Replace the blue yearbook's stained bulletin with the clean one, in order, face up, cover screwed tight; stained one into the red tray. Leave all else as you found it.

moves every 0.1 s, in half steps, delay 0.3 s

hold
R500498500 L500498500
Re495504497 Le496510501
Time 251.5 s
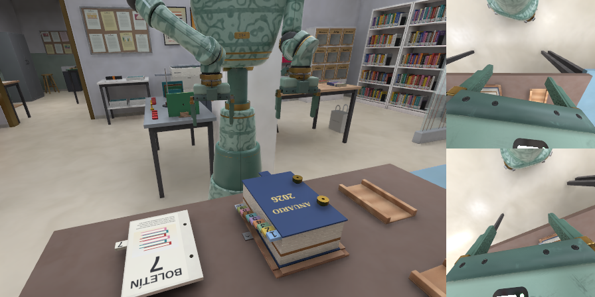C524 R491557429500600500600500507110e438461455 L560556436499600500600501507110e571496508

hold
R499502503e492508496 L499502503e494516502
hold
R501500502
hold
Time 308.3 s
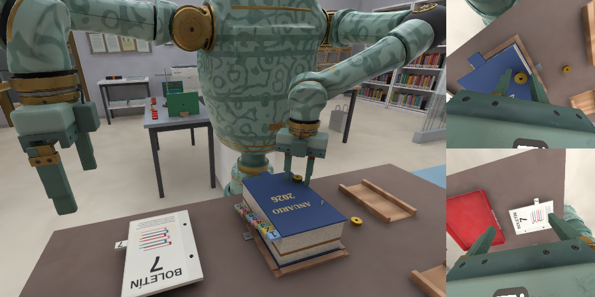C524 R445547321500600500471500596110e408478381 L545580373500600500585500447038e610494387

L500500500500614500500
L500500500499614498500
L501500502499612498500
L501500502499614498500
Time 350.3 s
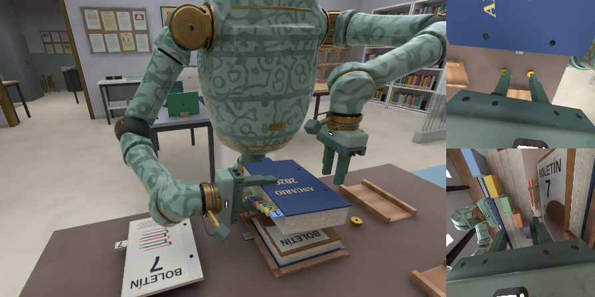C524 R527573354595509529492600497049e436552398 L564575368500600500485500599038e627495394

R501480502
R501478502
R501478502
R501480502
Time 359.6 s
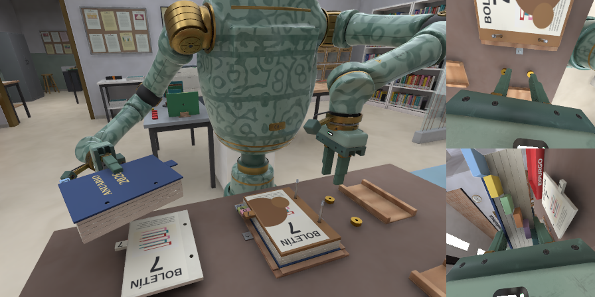C524 R439568357564502424498600500049e432537459 L564575368500600500485500599038e628495394

R398520524492534496500
R410534520491530497500
R439558512492520496500
R470572506493510498500
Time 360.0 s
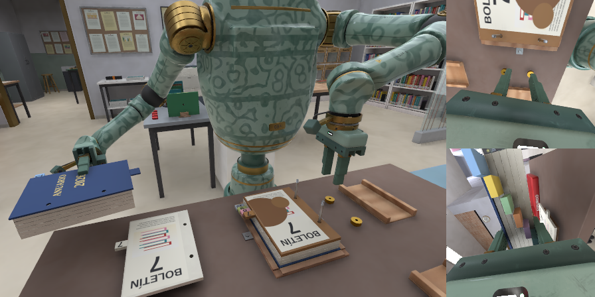C524 R415572362541501409498600500049e435538461 L564575368500600500485500599038e628495394

R494570502
R502554499
R504526499
R504502499
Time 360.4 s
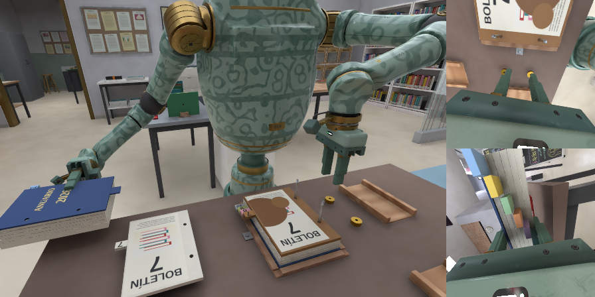C524 R403586364529500404499600499049e436543454 L564575368500600500485500599038e628495394

hold
R504490501493500498500
hold
hold
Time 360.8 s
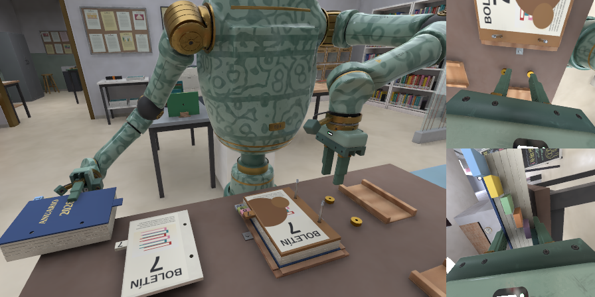C524 R403592364529500404499600500049e435546448 L564575368500600500485500599038e628495394

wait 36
R503492501
R503496501
R503500501
R503502501
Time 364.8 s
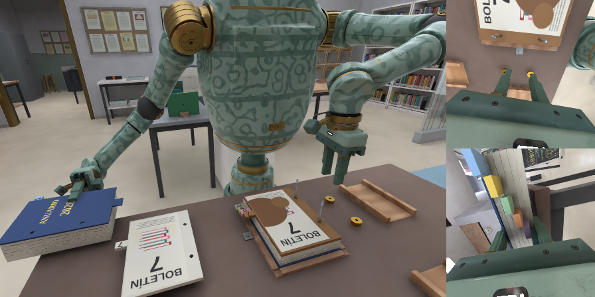C524 R403592364529500404499600500049e435546448 L564575368500600500485500599038e628495394

R504502501
R503500501
R503500501
R502502499
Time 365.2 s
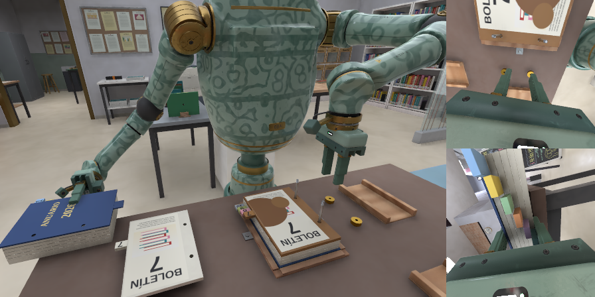C524 R404595364529500404499600500049e435547446 L564575368500600500485500599038e628495394

R502506499
R502508499
R503510501
hold
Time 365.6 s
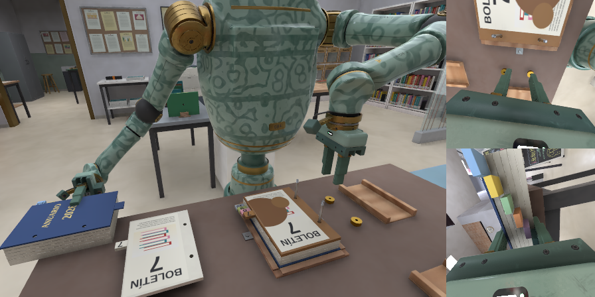C524 R404596364529498404500600498049e434548444 L564575368500600500485500599038e628495394

hold
hold
hold
hold
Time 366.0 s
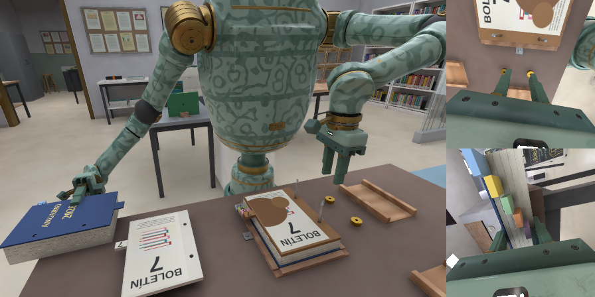C524 R404596364529496405501600496049e434548442 L564575368500600500485500599038e627495394

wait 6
R502506499
R502502499505500503500
R502500499
R502498499503500503521
R502496499
hold
hold
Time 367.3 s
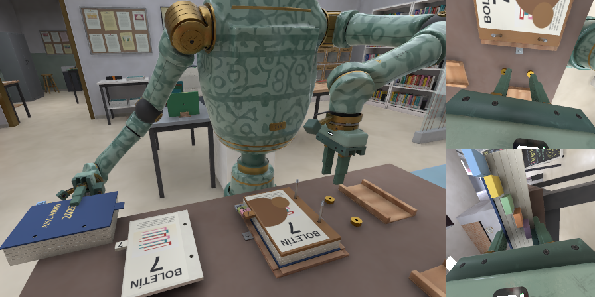C524 R404596364529498404500600498052e434548444 L564575368500600500485500599038e628495394

hold
hold
hold
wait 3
R506500525
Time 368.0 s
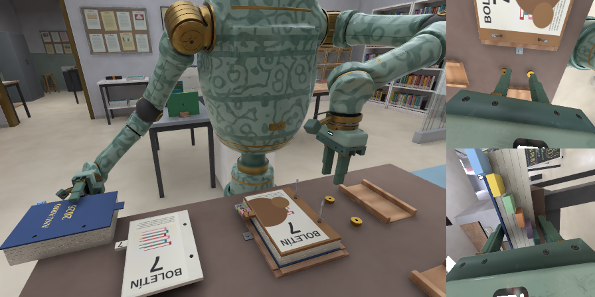C524 R404595364529499404499600499070e434547445 L564575368500600500485500599038e628495394

R511498553
R517490575502500499500
R517474575e529478566
R511438551501500502500
R506404519
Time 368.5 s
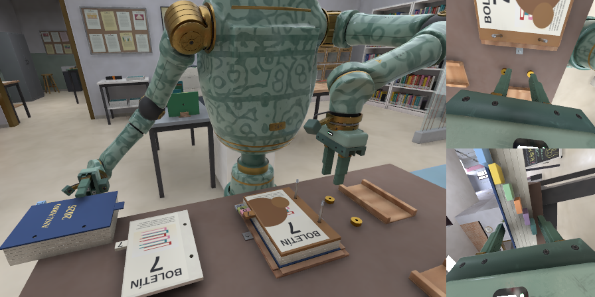C524 R405595371529499404499600499070e435547448 L564575368500600500485500599038e628495394

R513390494500496500500
R527398478499492498500
R554430459497484499500
R579464440497476499500
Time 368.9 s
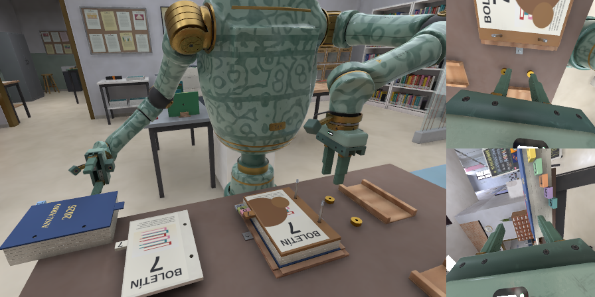C524 R408581379529501404498600500070e441540463 L564575368500600500485500599038e628495394

R592488429500472500500
R596498428500472500500
R597500430500472500500
R596500428500470500500
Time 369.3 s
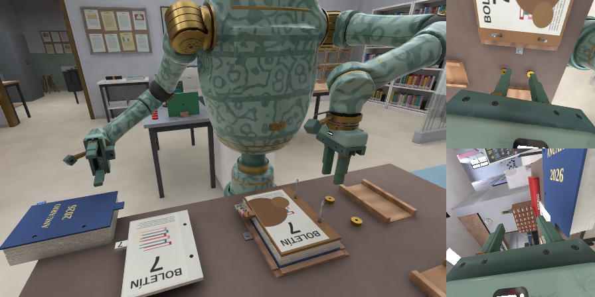C524 R420568370541500409499600500070e441535469 L564575368500600500485500599038e628495394

R594502428500470500500
R595502430500470500500
R597502438503468501500
R599502448503466503500
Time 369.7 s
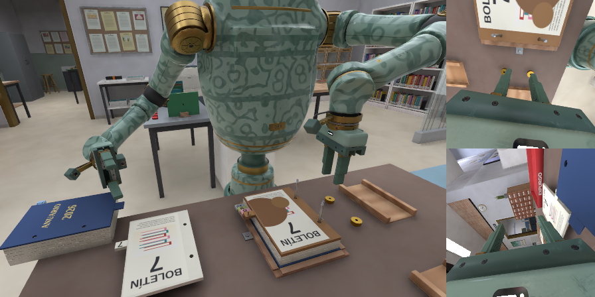C524 R440568355559500419499600499070e437538462 L564575368500600500485500599038e627495394

R590504466506464506500e466506436
R579504484508462510500e463496441
R568504501508462512500
R563506511509462514460
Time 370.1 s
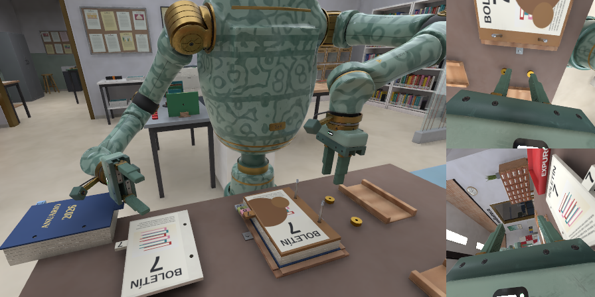C524 R460569343576502435498600500070e430542449 L564575368500600500485500599038e628495394

R558506514507462515460
R558504514507462515460
R556504517505462515484
R556504517505464515500
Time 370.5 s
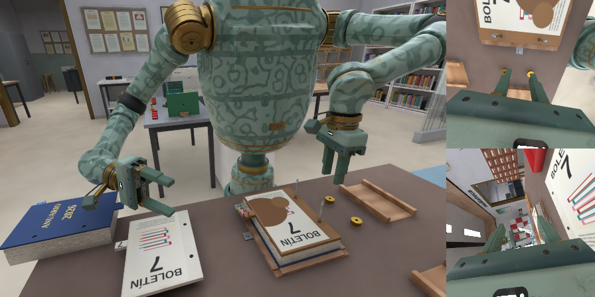C524 R475570344590512458488599504051e423541437 L564575368500600500485500599038e627495394

R558504516503464516500
R558504514501462516500
R558504514501462516500
R556504515501464515500
